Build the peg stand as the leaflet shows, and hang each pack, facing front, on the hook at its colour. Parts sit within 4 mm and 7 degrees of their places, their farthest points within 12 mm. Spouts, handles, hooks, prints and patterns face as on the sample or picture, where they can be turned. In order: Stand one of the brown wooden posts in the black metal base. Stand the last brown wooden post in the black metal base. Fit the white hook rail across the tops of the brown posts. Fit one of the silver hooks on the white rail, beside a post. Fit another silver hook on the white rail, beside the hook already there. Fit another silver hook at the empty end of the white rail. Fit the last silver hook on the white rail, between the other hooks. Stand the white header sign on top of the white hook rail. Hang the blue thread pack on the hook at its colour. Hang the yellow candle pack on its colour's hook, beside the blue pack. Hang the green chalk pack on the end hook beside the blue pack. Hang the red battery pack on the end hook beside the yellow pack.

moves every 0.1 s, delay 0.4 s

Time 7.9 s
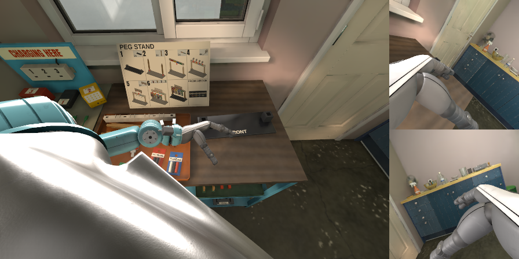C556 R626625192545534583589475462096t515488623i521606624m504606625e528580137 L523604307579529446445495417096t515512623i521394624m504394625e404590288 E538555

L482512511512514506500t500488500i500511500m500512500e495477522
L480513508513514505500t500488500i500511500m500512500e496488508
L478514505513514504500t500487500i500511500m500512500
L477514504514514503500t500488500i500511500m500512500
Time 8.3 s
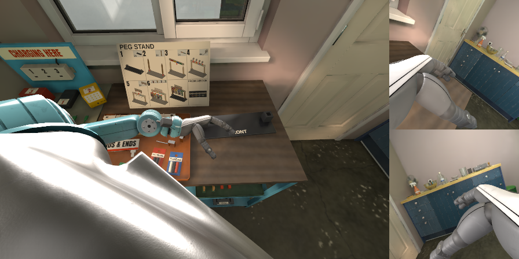C556 R626625192545534583589475462096t515488623i521606624m504606625e528580137 L521601309571536439436498423085t515503624i521404626m504403625e402582299 E538555

L477514504515514501500t500490500i500512500m500512500
L477514503515514501500t500491500i500512500m500512500
L476513503514514500500t500491500i500506500m500505500
L475512503514514500500t500497500i500504500m500505500
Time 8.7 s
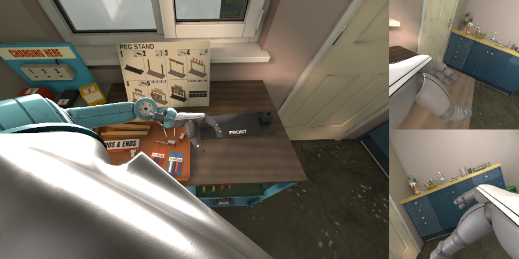C556 R626625192545534583589475462096t515488623i521606624m504606625e528580137 L513607312555552435422505438057t515489624i521418626m504417625e400576305 E538555

L475512503514514499500t500496500i500502500
L475512503514515498500t500498499i500504499
L475512504514515498500t501490498i500508498m500504499
L474512504514515498500t500499500i500499500m500500499
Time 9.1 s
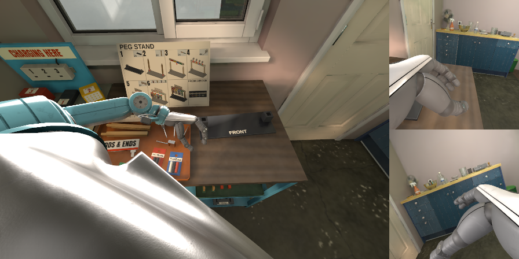C556 R626625192545534583589475462096t515488623i521606624m504606625e528579137 L502613314542566437411515457031t515477625i521431626m504431625e398575303 E538555

L473511504513515497500i500498501m500499500
L473510505512515497500i500496501
L473509506512515497500
L473509507512516497500
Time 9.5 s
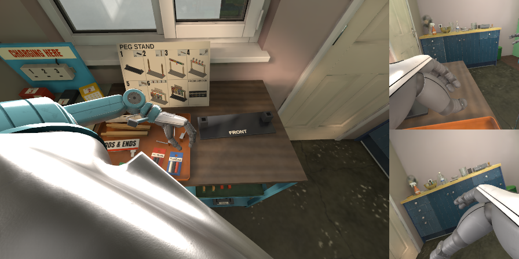C556 R626625192545534583589475462096t515488623i521606624m504606625e528579137 L491619316531577444405524480022t516472624i521436625m504434625e396574300 E538555

L472509507511516496500
L472508508510517496500
L472508508510517497500e499493507
L472507510510517497500
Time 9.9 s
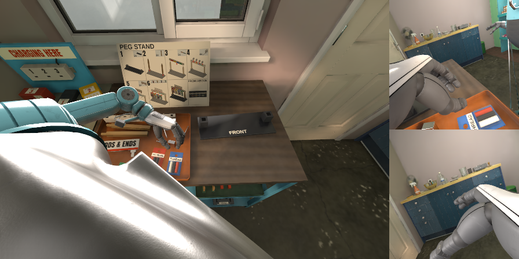C556 R626625192545534583589475462096t515488623i521606624m504606625e528579137 L481623318525584452404529502024t515473624i521434626m504433625e395574299 E538555

L471506510509517497500
L471505511508518497500
L471506512508518498500
L472506512508518498500
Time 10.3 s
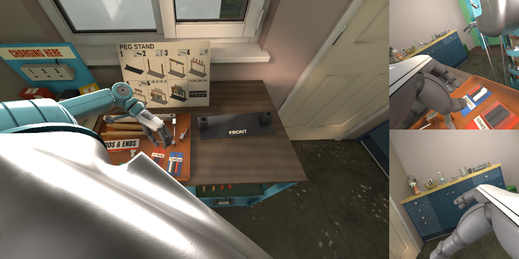C556 R626625192545534583589475462096t515488623i521606624m504606625e528579137 L468627322519590462411533533025t515473624i521433625m504433625e395573300 E538555

L472505512508518498500
L471504513508519498500
L471504513507519499500
L472504513507519500500
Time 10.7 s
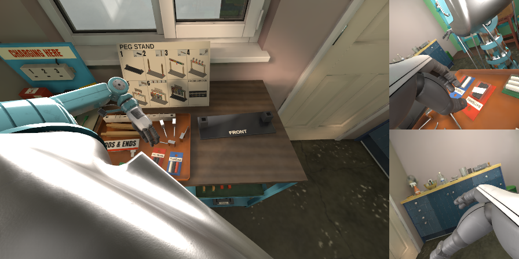C556 R626625192545534583589475462096t515488623i521606624m504606625e528579137 L456629326515594469424531557025t515473624i521433625m504433625e395570303 E538555

L472504514508518500500
L472504514508518500500e501488511
L473504514508518501500e501482514
L473505514507519502500e501482512
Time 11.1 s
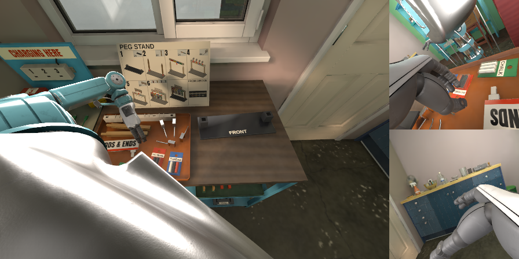C556 R626625192545534583589475462096t515488623i521606624m504606625e528579137 L443631332511596476443526578025t515473624i521433625m504433625e396568308 E538555

L473505514508518502500e501487509
L474506514508518501500e500491505
L477508512509518501500
L480510511508516501500
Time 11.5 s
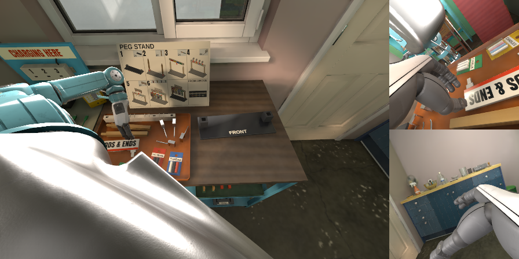C556 R626625192545534583589475462096t515488623i521606624m504606625e528580137 L432633338505599485466516593025t515473624i521433625m504433625e397563312 E538555

L488507507505510501500
L496503503502504501500
hold
hold
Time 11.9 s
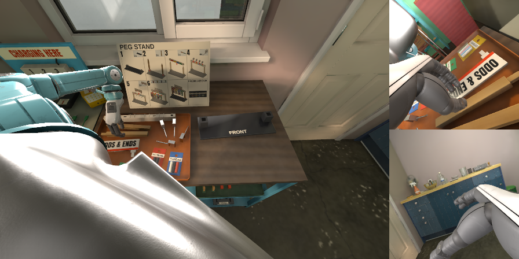C556 R626625192545534583589475462096t515488623i521606624m504606625e528580137 L421636344501600495491505600025t515473624i521433625m504433625e397558315 E538555

hold
L498508499
L497515499500499500500
L498517499
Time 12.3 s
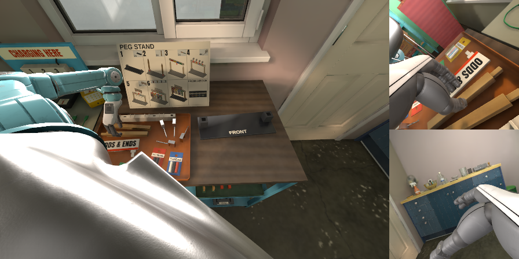C556 R626625192545534583589475462096t515488623i521606624m504606625e528580137 L418638346500600500501500600025t515473624i521433625m504433625e397558315 E538555

L499513500
L500510500
L500506500
L500503500
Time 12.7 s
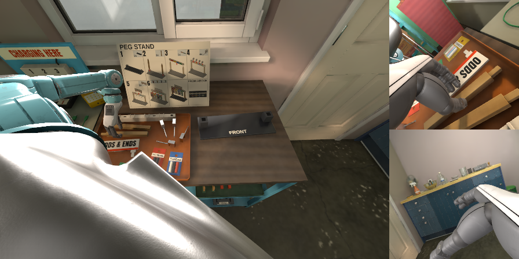C556 R626625192545534583589475462096t515488623i521606624m504606625e528580137 L417641346500600500500500600025t515473624i521433625m504433625e398560314 E538555

L500501500
hold
Lt500496500i500503500m500503500
Lt500494500i500505500m500505500
